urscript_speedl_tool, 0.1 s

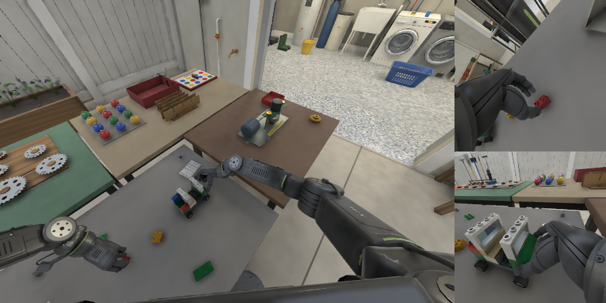R -116 621 339, -46 71 -53, -75 1 66, 40, tips 13 3 105, 13 74 106, 5 38 53, -9 36 47, -18 35 43. L -353 629 78, 6 99 12, -88 0 47, 28, tips 12 -19 104, 20 -60 105, 5 -60 106, -8 -34 56, -18 -33 50. Base. Head -4 49. Camera 1433, 0 75 66, 100 0 0

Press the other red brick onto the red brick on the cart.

speedl(in_tool([0.000, 0.000, 0.000, 0.00, 0.00, 0.00]), a=5) # right
rq_move(174) # right
set_thumb([0.000, 0.000, 0.000]) # right
set_index([0.000, 0.000, 0.000]) # right
set_middle([0.000, 0.000, 0.000]) # right
set_ring([0.000, 0.000, 0.000]) # right
set_little([0.000, 0.000, 0.000]) # right
speedl(in_tool([0.005, -0.004, 0.057, 0.00, 0.00, 0.00]), a=5) # left
rq_move(166) # left
set_thumb([0.000, 0.000, 0.000]) # left
set_index([0.000, 0.000, 0.000]) # left
set_middle([0.000, 0.000, 0.000]) # left
set_ring([0.000, 0.000, 0.000]) # left
set_little([0.000, 0.000, 0.000]) # left
set_base([0.000, 0.000, 0.00])
set_head([0.00, 0.00])
